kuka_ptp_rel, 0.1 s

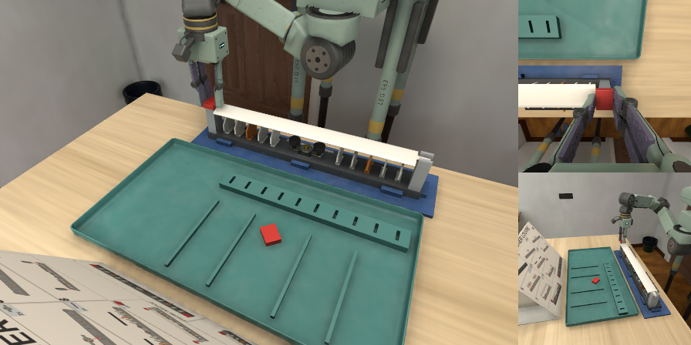R joints 93 110 -62 123 -57 101 32, 533 -139 115, -1 0 -100, 12 -99 0, 27. Torso joints 579. Base. Camera 1009 312 468, -61 -42 -67, -55 83 -2

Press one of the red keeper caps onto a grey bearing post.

PTP_REL {A1 0.04, A2 -0.06, A3 0.01, A4 0.07, A5 -0.07, A6 -0.08, A7 0.02}
GRIP(17.7)
